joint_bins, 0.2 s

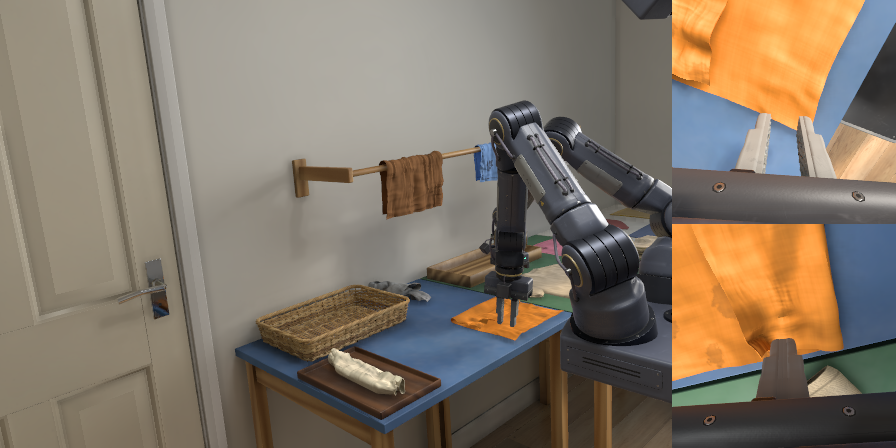R joints -36 63 -49 93 34 43 -100, 507 -160 47, 0 0 -100, 98 -18 0, 0. L joints -33 48 -11 119 -36 21 -16, 378 53 47, 9 0 -100, -96 -26 -9, 22. Torso joints 523. Base. Camera -456 1273 631, 76 -62 -20, -64 -76 -9

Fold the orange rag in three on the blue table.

133 128 135 129 123 122 111 0 145 129 144 123 126 142 99 52 128 128 128 128
